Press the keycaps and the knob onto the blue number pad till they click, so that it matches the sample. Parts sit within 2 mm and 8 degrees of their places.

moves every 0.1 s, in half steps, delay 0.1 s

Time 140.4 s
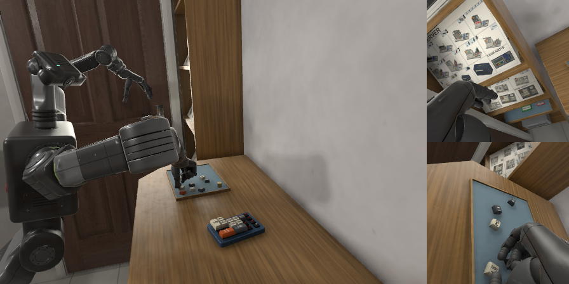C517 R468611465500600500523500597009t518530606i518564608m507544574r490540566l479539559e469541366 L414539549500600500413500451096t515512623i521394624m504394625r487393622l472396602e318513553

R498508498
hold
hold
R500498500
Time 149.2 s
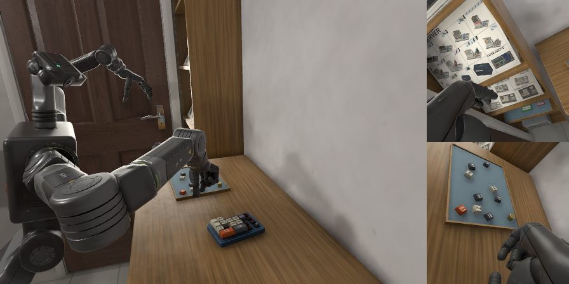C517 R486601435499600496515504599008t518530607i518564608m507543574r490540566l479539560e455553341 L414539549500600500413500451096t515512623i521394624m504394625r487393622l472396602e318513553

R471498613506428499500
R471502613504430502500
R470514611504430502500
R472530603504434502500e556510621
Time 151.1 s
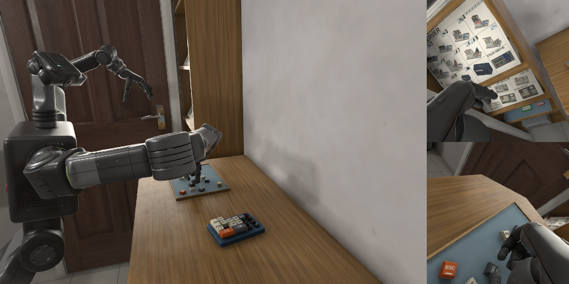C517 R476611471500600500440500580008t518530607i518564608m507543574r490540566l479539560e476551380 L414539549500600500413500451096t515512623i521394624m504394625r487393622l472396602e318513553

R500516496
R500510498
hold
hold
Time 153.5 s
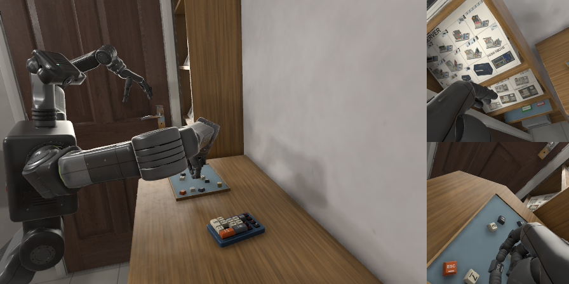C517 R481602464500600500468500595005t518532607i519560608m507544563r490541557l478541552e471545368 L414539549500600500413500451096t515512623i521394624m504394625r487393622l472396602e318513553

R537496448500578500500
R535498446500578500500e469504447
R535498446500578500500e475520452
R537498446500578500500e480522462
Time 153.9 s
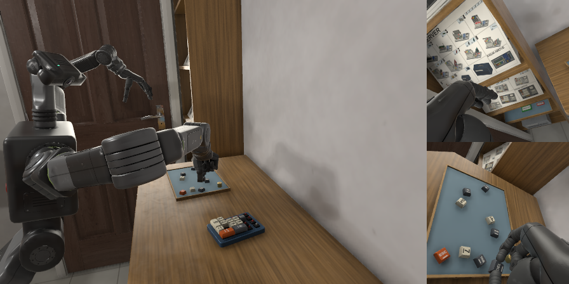C517 R490601451500600500531500595006t518532607i519560608m507545562r490542556l478542551e463545352 L414539549500600500413500451096t515512623i521394624m504394625r487393622l472396602e318513553

R537496448498578500500e483506473
R537498448498580500500
R537498448498578498500
R537498446498578498500e502506500
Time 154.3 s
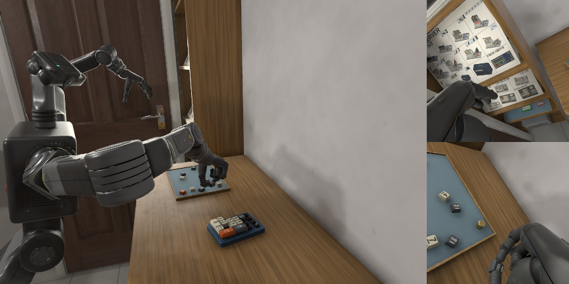C517 R498601440500600501579500562006t518532607i519560608m507545562r490542556l478542551e460546348 L414539549500600500413500451096t515512623i521394624m504394625r487393622l472396602e318513553

R535500446498580500500
R537500446498580500500
R537498448498578500500
R537498448498578500500
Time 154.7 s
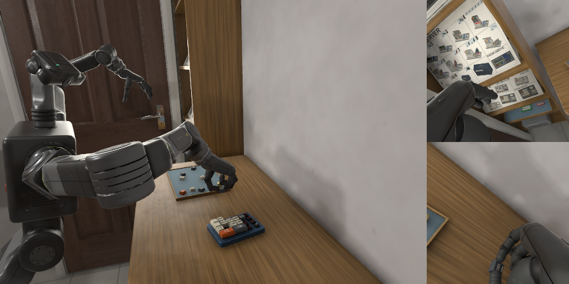C517 R506601429500600501600500508006t518532607i519560608m507545562r490542556l478542551e461546350 L414539549500600500413500451096t515512623i521394624m504394625r487393622l472396602e318513553

R537500446498580500500e517484533
R535500446498580502500e517482535
R535498446498580502500e517484535
R535500448498578502500e520490538
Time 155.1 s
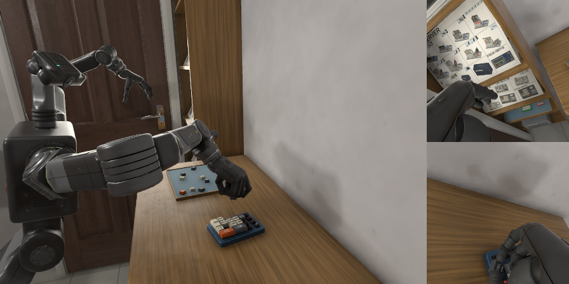C517 R514601417500600501588500452006t518532607i519560608m507545562r490542556l478542551e465543356 L414539549500600500413500451096t515512623i521394624m504394625r487393622l472396602e318513553

R535500448498576500500e520496536
R532504453498570500500e517498533
R525514463498554500500
R516526476498536500500
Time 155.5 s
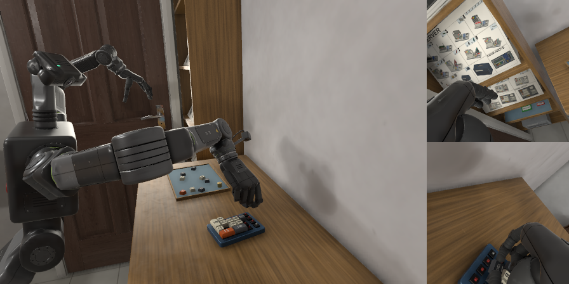C517 R522602407500600501550500414006t518532607i519560608m507545562r490542556l478542551e468543363 L414539549500600500413500451096t515512623i521394624m504394625r487393622l472396602e318513553

R505524489498516500500
R500516496
R498506500
R498502500500500500500
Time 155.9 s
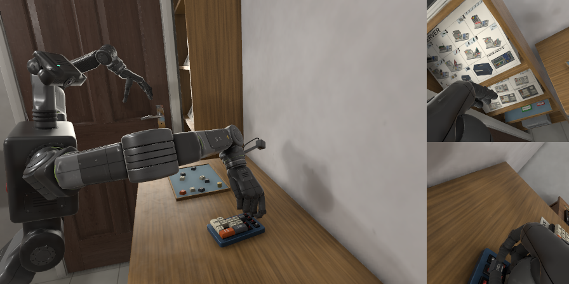C517 R524607405500600500541500409006t518532607i519560608m507545562r490542556l478542551e470545364 L414539549500600500413500451096t515512623i521394624m504394625r487393622l472396602e318513553

R498498500
hold
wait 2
R500502496
R500508496500498500500
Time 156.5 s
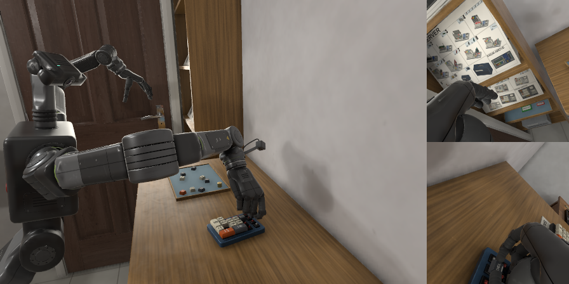C517 R523607405500600500541500409006t518532607i519560608m507545562r490542556l478542551e470545364 L414539549500600500413500451096t515512623i521394624m504394625r487393622l472396602e318513553

R500510496
R500510498
R500506500
R498504500
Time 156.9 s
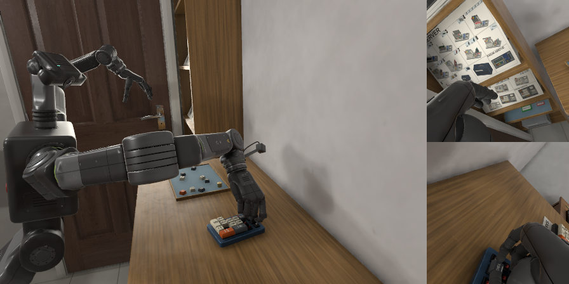C517 R524610404500600500541500409006t518532607i519560608m507545562r490542556l478542551e470546364 L414539549500600500413500451096t515512623i521394624m504394625r487393622l472396602e318513553

R498506500
R498508498
R498510498
R498514498
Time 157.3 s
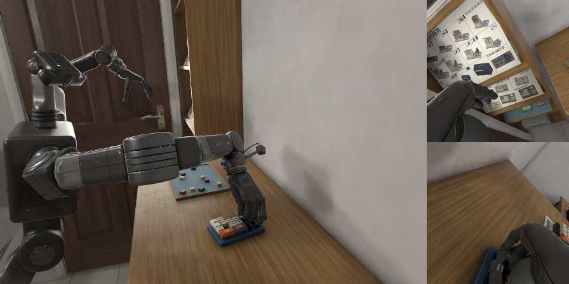C517 R524611404500600500541500409006t518532607i519560608m507545562r490542556l478542551e470546364 L414539549500600500413500451096t515512623i521394624m504394625r487393622l472396602e318513553

R498514498
hold
hold
R500504498
R500498498t500508497i501492496r500501500
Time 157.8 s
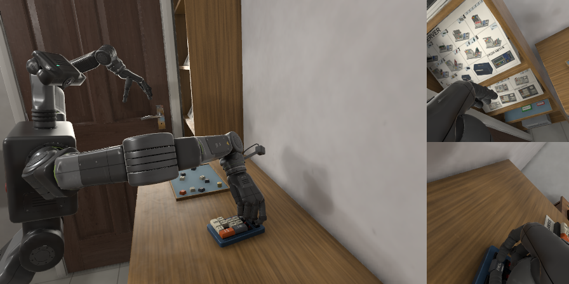C517 R524611404500600500541500409006t518532607i519560608m507545562r490542556l478542551e470546364 L414539549500600500413500451096t515512623i521394624m504394625r487393622l472396602e318513553

R500496498t500503499i500497499
Rt500499500i500501500r500499500
Ri500502500r500499500
Rt500498500i500503500
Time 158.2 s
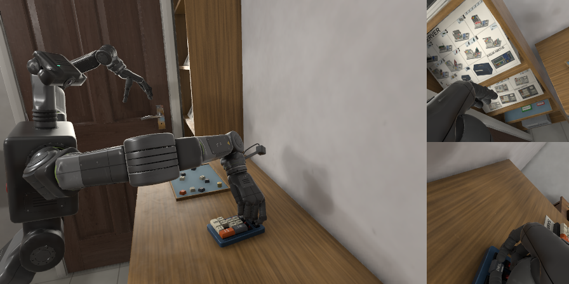C517 R524611404500600500541500409006t518531607i518560608m507545562r490542556l478542551e470546364 L414539549500600500413500451096t515512623i521394624m504394625r487393622l472396602e318513553

Rt500498500
R498496498
R498486500i500501500m500499502r500500501l500499501
R496472502t500501500m500499506r500498503
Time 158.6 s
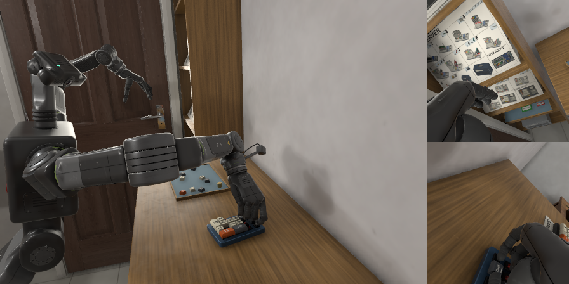C517 R524610404500600499541500409010t518529607i518563608m507545563r490542556l478541551e470546364 L414539549500600500413500451096t515512623i521394624m504394625r487393622l472396602e318513553

R487460515500496500500m500500507r500499506l500499504e496480504
R475458533500490500500m500500506e497476508
R455468559500480500500m500500506r500500503l501499506e499478514
R440480582500472500500r500500502e504480526
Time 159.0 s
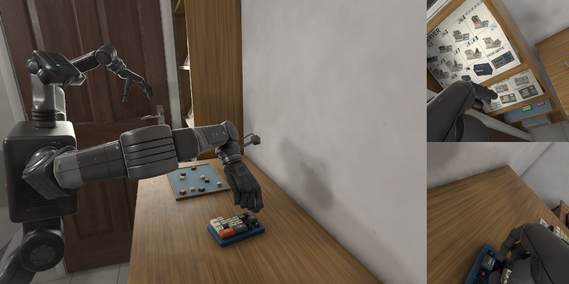C517 R520603409500600500546500411009t518530607i518564608m507544570r490541562l478540555e469543364 L414539549500600500413500451096t515512623i521394624m504394625r487393622l472396602e318513553

R431488595500468500500r500500502l501499504e510482537
R429494599500466500500m500500501l500500502e513484547
R427498599500466500500r500500502e513484555
R427498599502466502500r500500502l500500501e510478561
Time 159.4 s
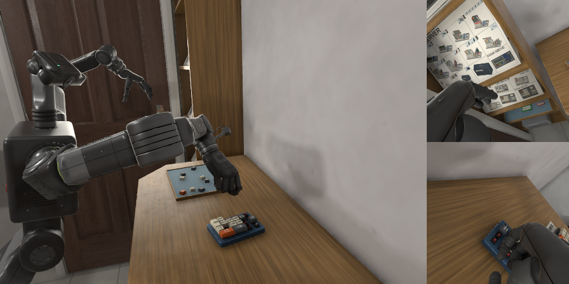C517 R506601430501600499566499425008t518530607i518564608m507544573r490541564l479539559e471539372 L414539549500600500413500451096t515512623i521394624m504394625r487393622l472396602e318513553

R427498597502466502500
R429498597500468500500
R429500597500468500500
R427498599502466502500e498482585
